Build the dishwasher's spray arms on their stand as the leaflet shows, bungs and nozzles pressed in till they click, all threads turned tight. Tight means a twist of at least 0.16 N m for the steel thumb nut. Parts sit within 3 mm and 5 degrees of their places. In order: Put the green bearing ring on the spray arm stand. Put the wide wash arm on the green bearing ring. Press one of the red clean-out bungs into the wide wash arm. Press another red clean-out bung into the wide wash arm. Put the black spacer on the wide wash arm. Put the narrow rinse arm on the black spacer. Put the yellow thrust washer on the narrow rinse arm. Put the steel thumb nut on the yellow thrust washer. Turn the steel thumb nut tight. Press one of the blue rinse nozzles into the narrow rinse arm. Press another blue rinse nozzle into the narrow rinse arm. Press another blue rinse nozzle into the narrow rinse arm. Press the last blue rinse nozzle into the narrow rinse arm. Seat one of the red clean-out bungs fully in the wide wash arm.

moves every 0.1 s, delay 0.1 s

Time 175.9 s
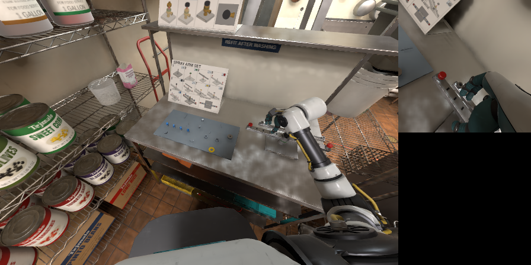C548 R586622361501600501495499600046t514516624i524577625m506577625r490540565l478539559e599609265

R452507496500482500500
R454507496500482501500
R461505496500485501500
R471503497500489500500
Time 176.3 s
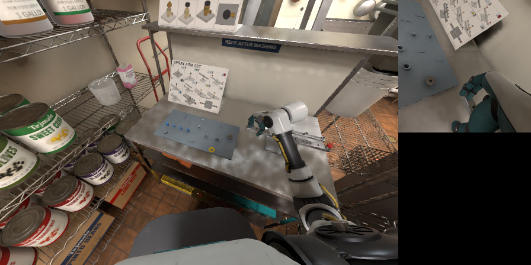C548 R569625359500600501472500596046t514516624i524577625m506577625r490540565l478539559e588617268

R484501498
R494500499500498500500
hold
hold
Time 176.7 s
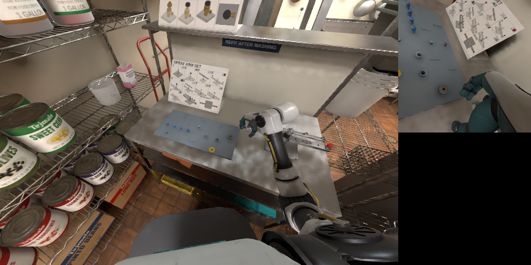C548 R562627359500600501463499593046t514516624i524577625m506577625r490540565l478539559e581620270

hold
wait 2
Rt501497501i499504501m500495498
Rt500488502i496514502m499480487
Rt500479500i495521500m499472472
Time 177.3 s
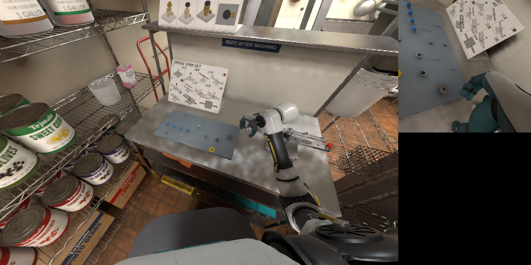C548 R562627359500600501463499593047t515516624i524578626m506576625r490540565l478539559e581620270

Rt500477498i494522497m500474459
Rt501484497i495514497m501487466
Rm501498483
Rt500497499m500500492
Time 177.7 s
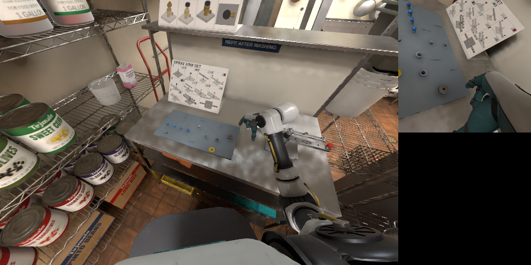C548 R562627359500600501463499593069t515491624i517605624m506544582r490540565l478539559e581620270

hold
hold
hold
hold
hold
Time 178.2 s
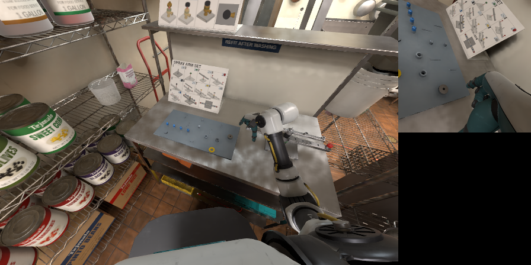C548 R562627359500600501463499593071t515488623i516604624m506544574r490540565l478539559e581620270

R488505498500496500500t500504501i499498501
R476512497500491500500t500516501i499488501
R463520497499487500500t500516499
R456524496500484500500t500513495i500488495
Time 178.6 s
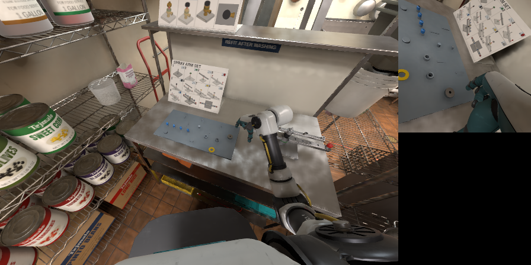C548 R556630358500600501455500589056t515498624i515595626m506544574r490540565l478539559e576622270

R451526496500482500500t500510489i500489488
R452527495500482500500t501511485i501488483
R452526495500482500500t501507491i501492491
R454525495500482500500t499505496i500498499m500500499
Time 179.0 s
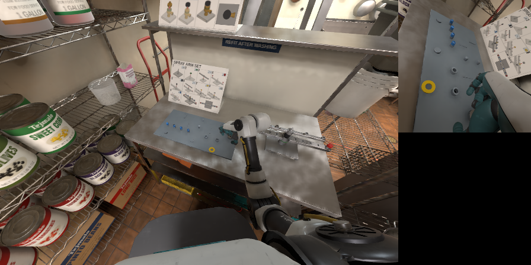C548 R537642356500600500434500575032t516514611i516579611m506544574r490540565l478539559e556628269

R461520496500485500500t500503497i500498498m500499500
R471515497500489500500t499501500i500498498
R483508498500494500500t500504499i501494497m500500497r500501498l501501498
Rt500500499i500500499m500501500r500500501l500500501
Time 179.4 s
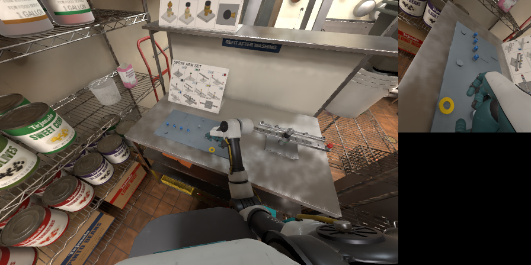C548 R523650355500600500421500561027t515517608i516576609m506543574r490540565l478539559e542629269

Rt501500498r500500501l500500501
Rm500500502
hold
hold
R496509495
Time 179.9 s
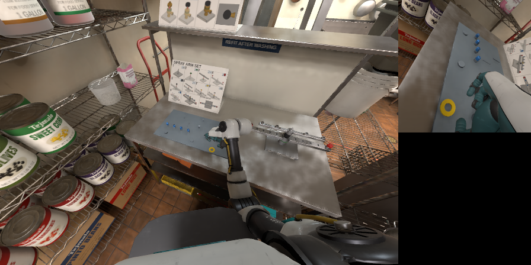C548 R522651355500600500421500561027t516518607i516576608m506544574r490540566l478539560e540629269

R494519492
R493525491
R495522493
R497513496
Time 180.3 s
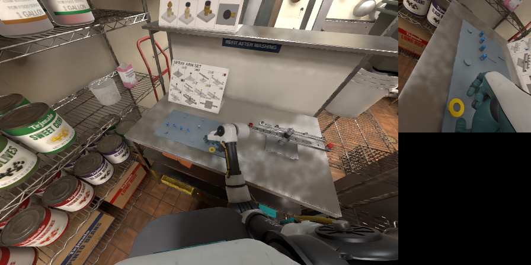C548 R520657353500600499421500561027t516518607i516576608m506544574r490540566l478539560e539630265

hold
R499501499
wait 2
Rt501505500i501495501
hold
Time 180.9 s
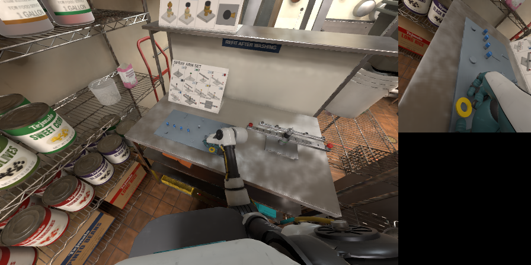C548 R520661352500600500421500561027t516518606i516576607m506544574r490540566l478539560e538631263

hold
R500500499t500502500i500495500
hold
Rt499498500i500495500
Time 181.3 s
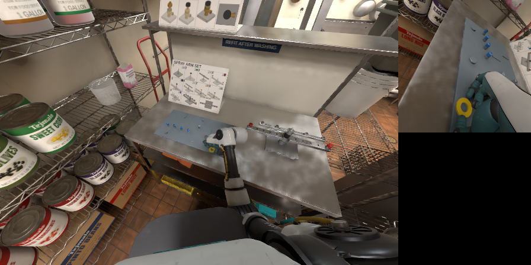C548 R520661352500600500421500561018t517523606i517569607m506544574r490540566l478539560e538631263

Rt499496500i500496501
Rt500501500i500499500
Rt500505499i500499499m500500497r500500498l501501498
Rt501506499i500498499r500500497
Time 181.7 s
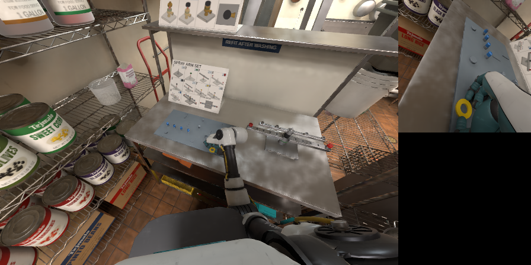C548 R520661352500600500421500561019t516521606i517566607m506544574r490540566l478539560e538631263

R499498499i501496499m500500497r500500497l501500497
R499495499i500496499m500500497r500500497l500500498
R499491500t500502499m500500497r500500497l500500498
R499488500i501495499m500500497r500500497l500500498
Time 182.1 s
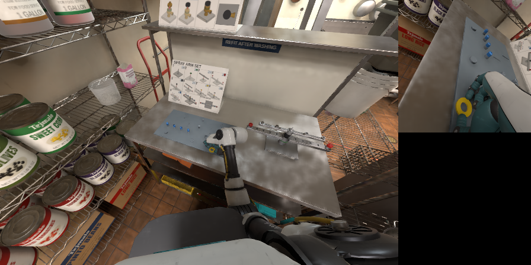C548 R520660352500600500421500561016t517524607i517568607m506544570r490540562l479539556e538631263

R499486500
R499484499t499502499m500500497r500501498l500501498
R499485499
hold
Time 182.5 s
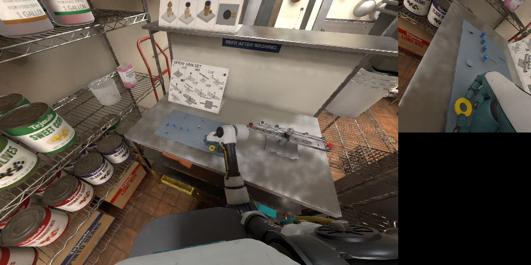C548 R520655352500600500421500561016t517524607i518567608m506544567r490540559l479540554e538630265

Rm500501499r500501499l500501499
hold
hold
R512494501500501500500
R526489504500502500500
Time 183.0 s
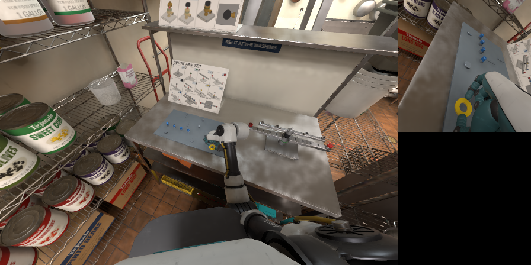C548 R520654352500600500421500561017t517524607i518567608m506545565r490542558l478541553e539630265

R541484506501503500500
R548482506500503500500
R552480507500504500500
R551480507500504500500
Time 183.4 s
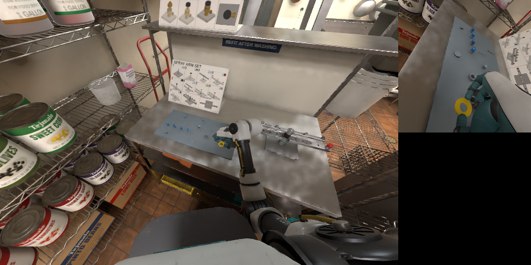C548 R535649354500600500423500564017t517524607i518567608m506545565r490542558l478541553e555629268

R551480507500504500500
R551481507500503500500
R552480507500504500500
R552480507500504500500
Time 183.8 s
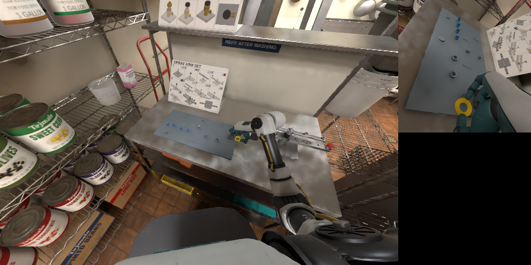C548 R559640358500600500427500568017t517524607i518567608m506545565r490542558l478541553e585618270

R552480507500504500500
R552480508501504500500
R552480508501504500500
R552480507500503500500
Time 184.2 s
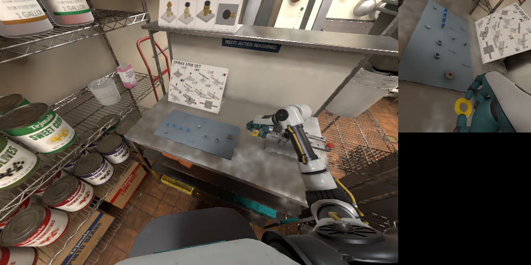C548 R578634361500600500430500572017t517524607i518567608m506545565r490542558l478541553e598607269

R552480507500503500500
R552480507500504500500
R552480507500504499500
R551481507500504499500
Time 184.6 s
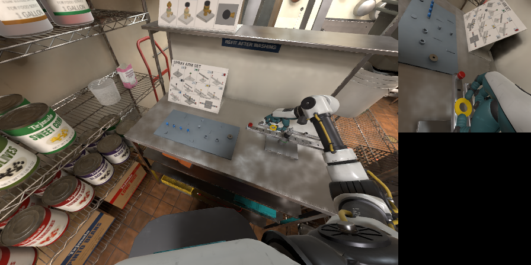C548 R602625365499600500435500576017t517524607i518567608m506545565r490542558l478541553e608593273

R552481507500504499500
R550484507500504499500
R535498504
R519512502500501500500
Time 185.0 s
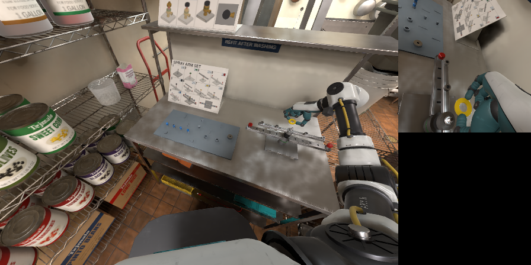C548 R621619368500600500438500579017t517524607i518567608m506545565r490542558l478541553e608587279

R507512500
hold
hold
hold
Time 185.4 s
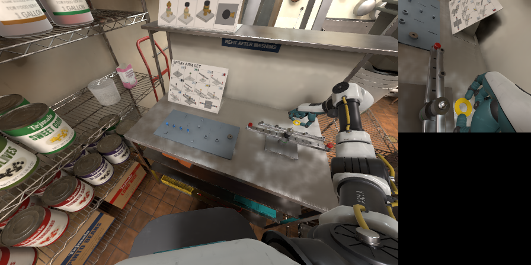C549 R627623369499600500439500579017t517524607i518567608m506545565r490542558l478541553e606586283

hold
R494499494497500501500
R489499490494500503500
R487499487492500504500
